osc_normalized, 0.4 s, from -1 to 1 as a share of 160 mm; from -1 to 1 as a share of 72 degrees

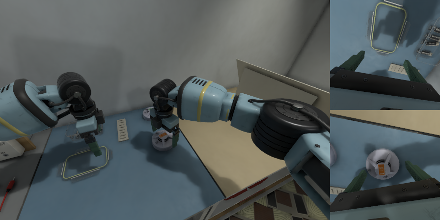R 588 5 48, -1 0 -100, -72 -70 1, 110. L 529 246 94, 0 0 -100, 93 38 0, 110. Base. Camera 212 0 472, 79 0 -61, 0 -100 0

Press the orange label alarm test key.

[-0.048, -0.046, -0.076, 0.000, 0.000, 0.000, -1.00, 0.000, 0.000, 0.000, 0.000, 0.000, 0.000, -1.00, 0.000, 0.000, 0.000]
